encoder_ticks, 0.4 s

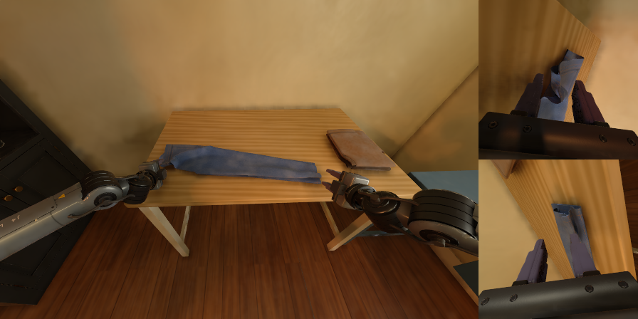R joints 135 62 -142 123 -29 -32 55, 598 -299 896, 85 7 -52, -52 20 -83, 36. L joints 87 61 -92 105 -38 -47 32, 673 341 845, 85 16 -50, 49 9 87, 44. Torso joints 277. Base. Head 2 45. Camera 241 3 1333, 71 2 -71, 3 -100 0
3582,2749,436,3444,1717,1678,2669,36,3034,2738,996,3241,1620,1514,2410,44,277,0,0,2048,2070,2560

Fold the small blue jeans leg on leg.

3581,2749,436,3444,1719,1678,2668,36,3022,2706,991,3176,1658,1537,2375,44,278,0,0,2048,2069,2560
